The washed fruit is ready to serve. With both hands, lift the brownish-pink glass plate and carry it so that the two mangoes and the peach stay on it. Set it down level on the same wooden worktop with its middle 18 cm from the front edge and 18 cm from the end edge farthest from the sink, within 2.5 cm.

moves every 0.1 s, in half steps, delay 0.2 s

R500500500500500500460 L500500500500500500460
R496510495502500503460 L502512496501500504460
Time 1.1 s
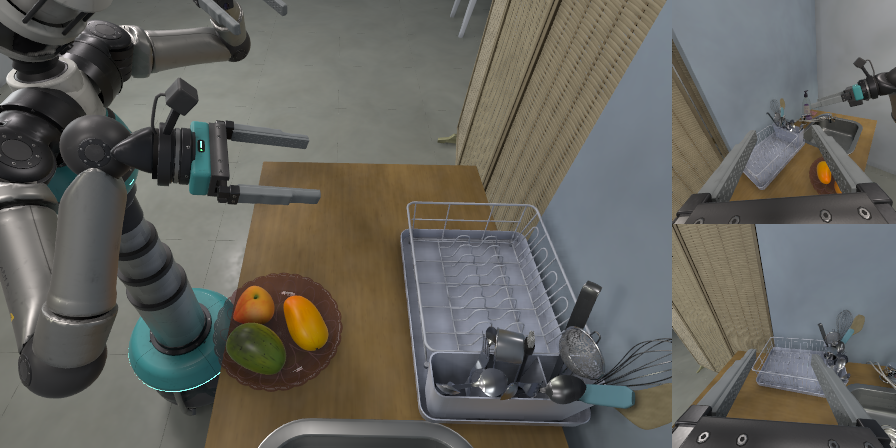C548 R494587348592530524520518404080e419624300 L473569416566518427425507434080e439615496

R491526487506500508460 L503532490499500513460
R482548476509498513460 L506558481498500521460
R477568465514498519460 L510584473498498528462
R473578460516496523467 L512596469497498534500
R472580461518496524500e451552511 L512598469497500537500
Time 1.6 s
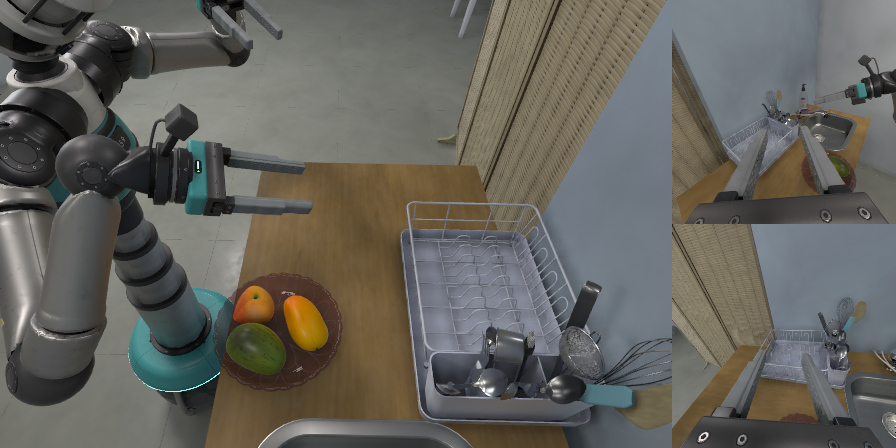C548 R491597343589537528519526405042e410630298 L475581413563527427426495433037e438620495

R472580461516498525500e460550517 L511596470499500536500
R472580461515498524500 L511596470499498536500
R472580461515498524500 L509596469500498537500
R470580462516498525500 L509598469500498537500
R471580464516496525500 L509596469499498536500
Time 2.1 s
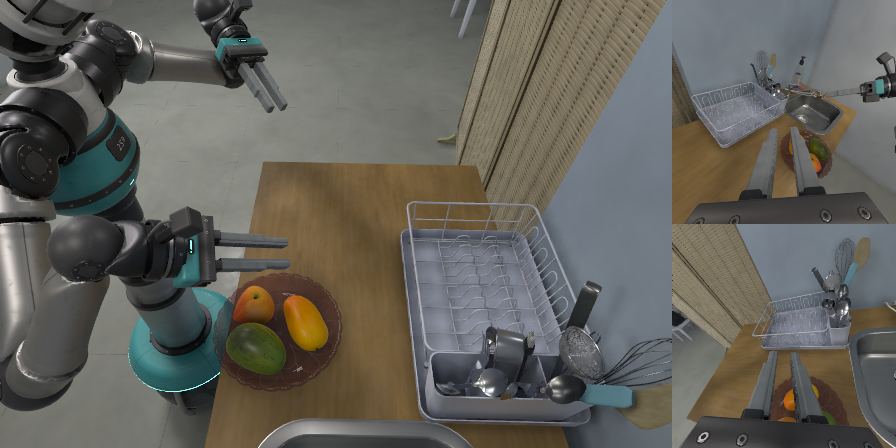C548 R483618332578551537513544411018e398643302 L478608404551545427432469433017e435632491

R470580462516496525500 L509596469499498536500
R472578461516498523500 L508594470499500536500
R471578464516498523500 L508594470499500536500
R470580465516498525500 L509594469497498537500
R471578464516498525500e485508506 L508594467497498534500
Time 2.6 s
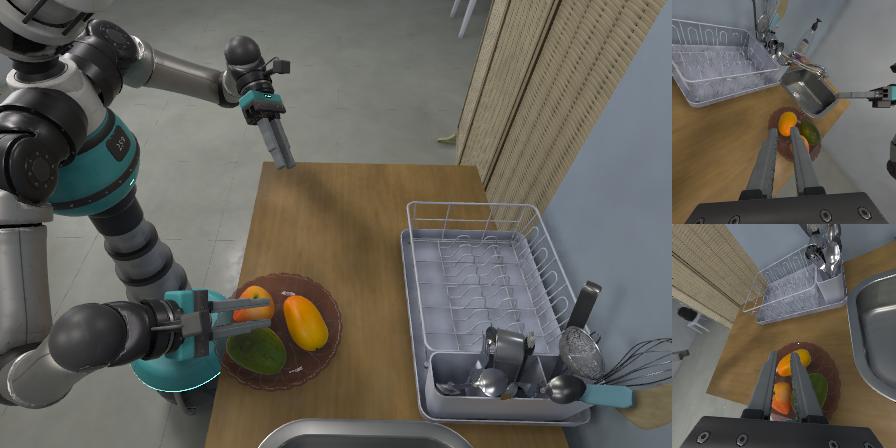C548 R476640322563560549504560420018e388649306 L480635395534558426448446434017e432643484

R473578466515496524500e491506504 L507594468497498534500
R474578467516496523500e493500500 L508594470499498536500
R474580467515496524500e486486488 L508592467499500536500
R472582468515498524500e487480482 L507590465499500536500
R477572472514498522500 L505582469498498531500
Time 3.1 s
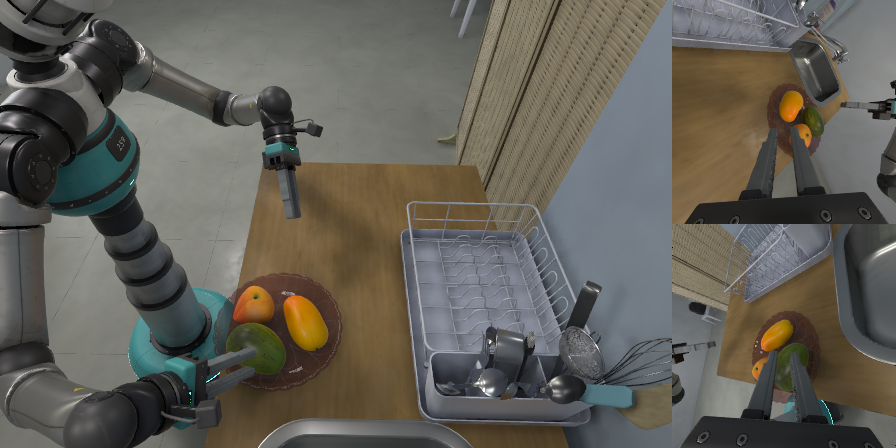C548 R468662312547564560492571430018e384649306 L482661386514564425470430435017e431650475

R483560483513498518500 L504566475499498526500
R491540491508498511500 L503544483500500517500
R498520497502500506500 L503520493500500507500
R500506500 L502506499500498503500
hold
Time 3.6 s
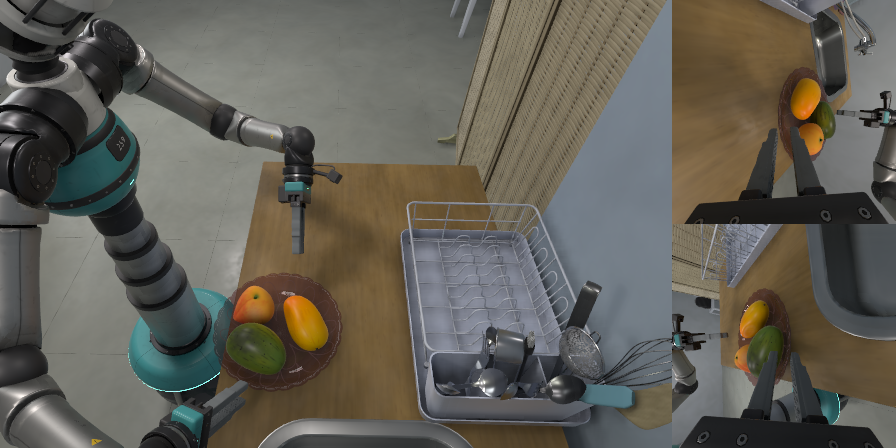C548 R465676308537564567483576437018e386647304 L483677381501565424485425436017e432653467

L500500500
hold
L500500500
R501504502 L498504497
R504512505 L496512491
R505518511 L493522483
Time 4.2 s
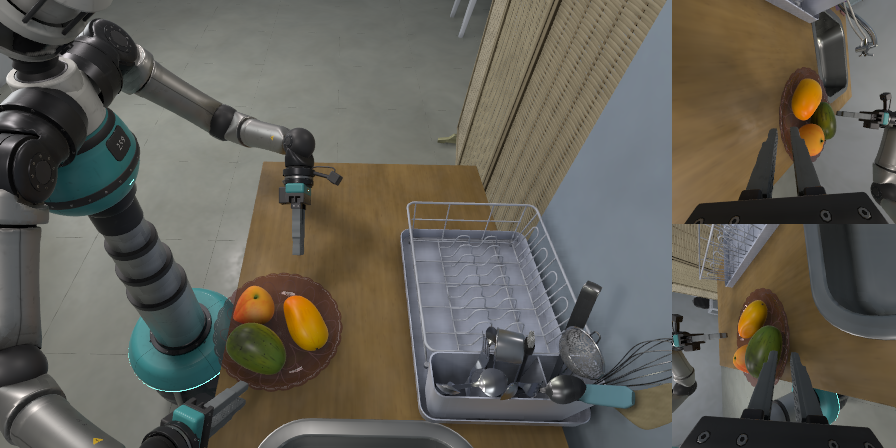C548 R465677308537565567482575437018e386647304 L483677380501565424486425436017e431653467

R509520516 L494528477
R511520519 L496530474
R511520519 L497528472
R510518517 L497526472
R509516516 L500522476
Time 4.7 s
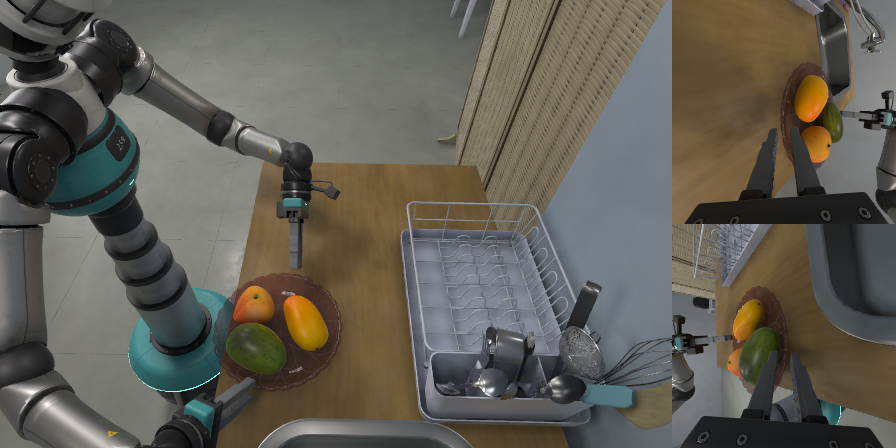C548 R467682312537565567482575437018e386650306 L482685374501565424486425436017e430655462

R507512513 L500516480
R504508509 L501510487
hold
hold
R500500500500500500482 L500500500500500500482
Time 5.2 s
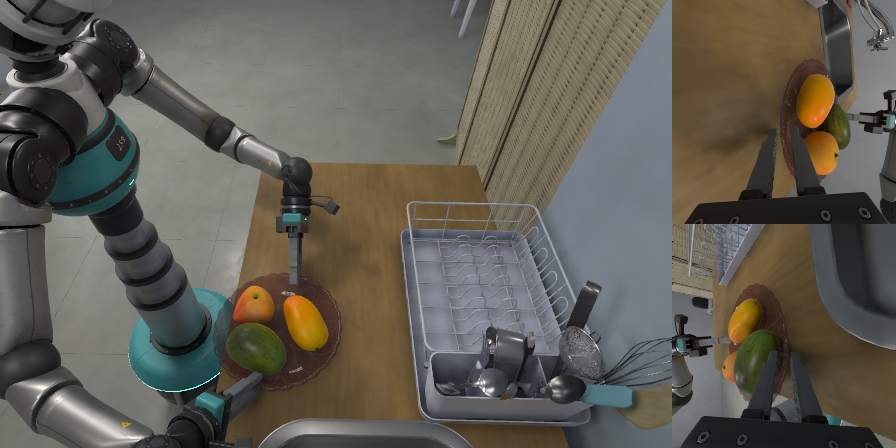C548 R469685315537565567482575437018e387651308 L482688370501565424486425436017e430656459

hold
hold
L500500500
hold
R501494502 L500496500e495506496
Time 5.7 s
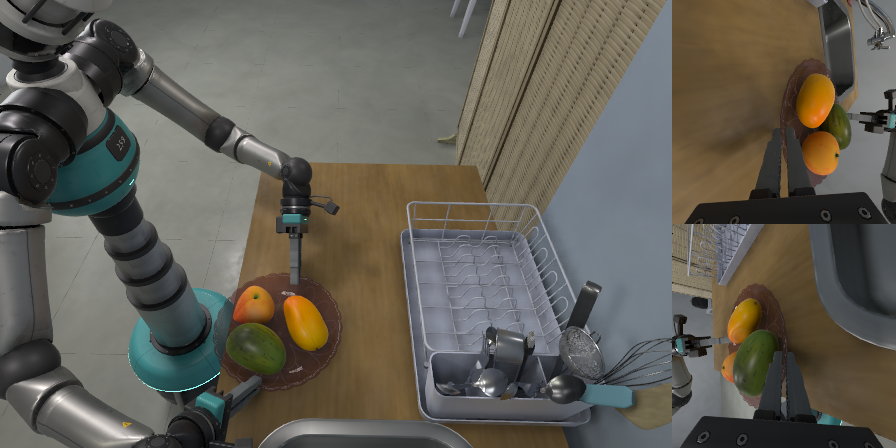C548 R469685315537565566482575436004e387651308 L482688370501565424485425435005e431656459

R501488502 L500490500
R501476502 L500478500
R501464502 L501462502
R502456506 L502452506
R503450510 L503446510
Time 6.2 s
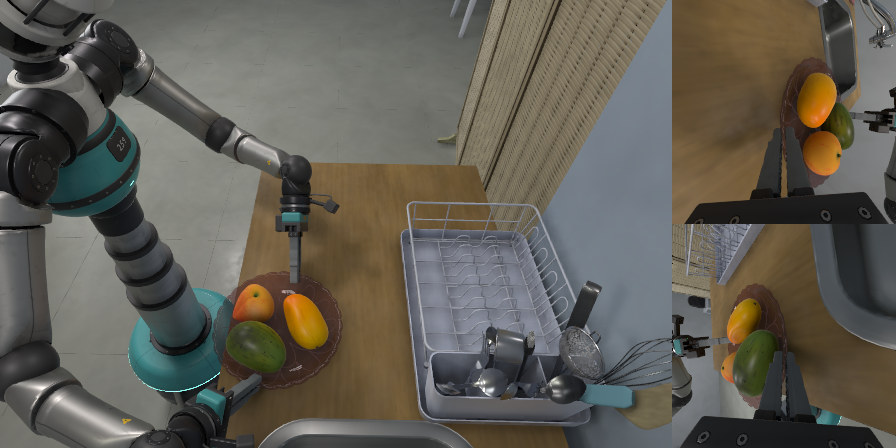C548 R469681315536566566481574436004e387650307 L482685370501567425484426434005e431655459

R502454513 L503452515
R502466513 L503464515
R501480512e503506508 L501478512
R501488504 L502486506
hold
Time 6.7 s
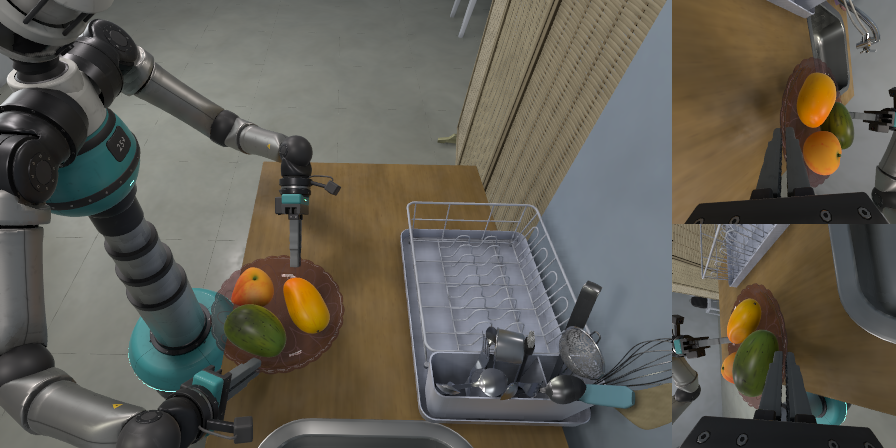C548 R469672318536566566481574436004e387649305 L482676373501567425484426434005e433653461

hold
R501496502 L500494503
R505494514 L502492516
R509492530503498498500 L503492532495496504500
R514490549502496496500 L508490551495494504500
R518490566502496496500 L510490569495494504500
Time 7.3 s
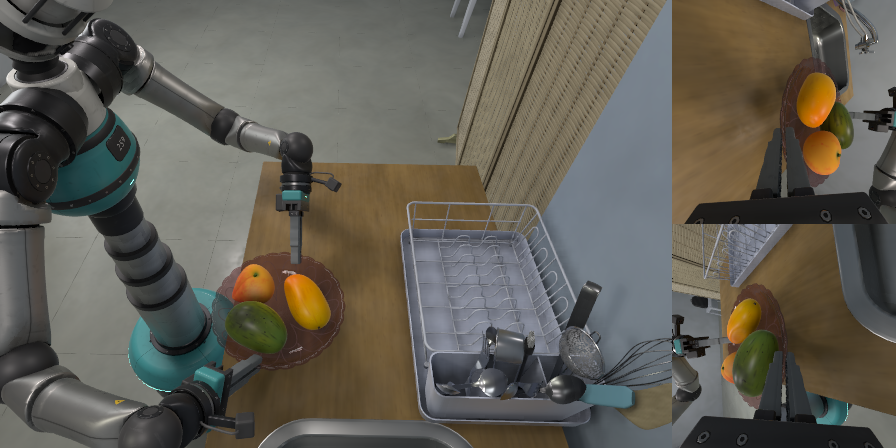C548 R470672320536566566481575436004e388649306 L483675374501566425484426434005e433652463

R523492580503494498500 L513492582495492504500
R527492589505494496500 L515492593495492504500
R528492593505494496500e529524531 L516492597494492502500e471498553
R528492593503494498500e535524534 L516492597494492502500e470496551
R528492593503492498500 L515494595495490504500
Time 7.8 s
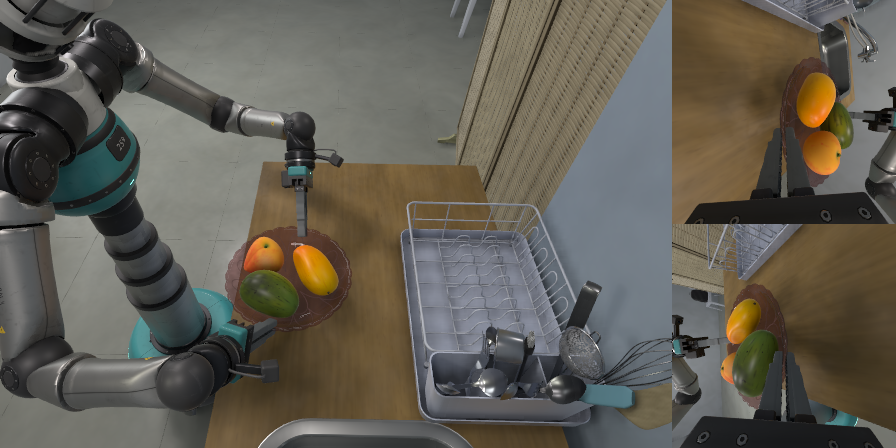C548 R476671341533566568484574435004e394654312 L486674397505566425488426434005e428651478

R528492593505492496500 L515494595497490502500
R526494594505492496500 L515496595497492502500
R528494596503494498500 L515496595494492502500
R529494595503494498500e545516549 L516496594494490502500
R529494595505492496500 L516496594495490504500
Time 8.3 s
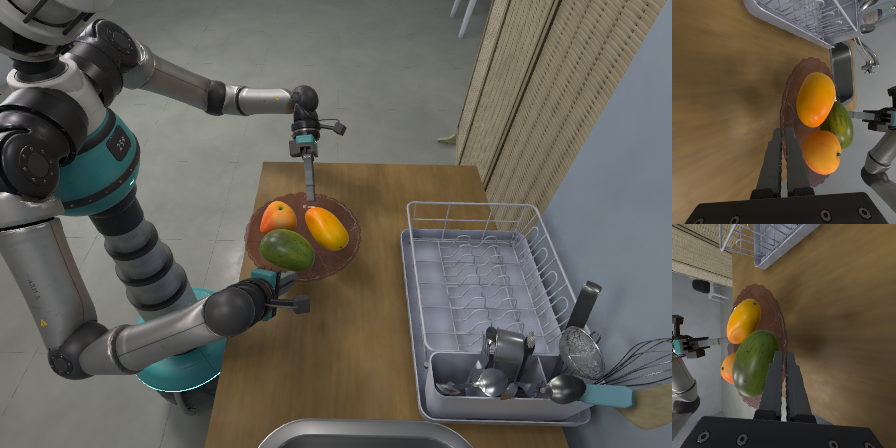C548 R483670365528566570488574434004e403657318 L489674420509566426492426433005e423648489

R528498596505492496500 L516498594497492502500
R526502594505494496500 L515500593496492501500
R522510585503494498500 L514510584494492502500
R520520572503494498500 L510520569494492502500
R516530553 L509530550
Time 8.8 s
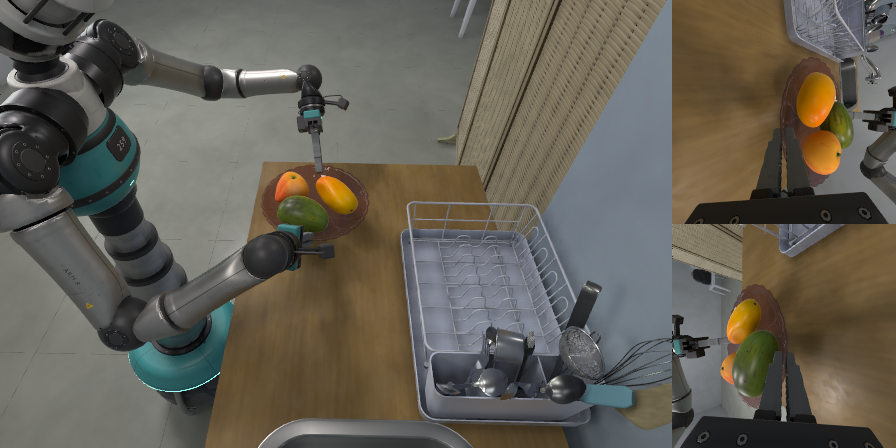C548 R491671393524566571493574433004e417659334 L494675449514566426496426433005e418642498

R509536536506496498500 L506534533496494501500
R504534522 L503534518
R499530513e488512518 L501530509
R499522506 L501522502
R497518502 L500516497
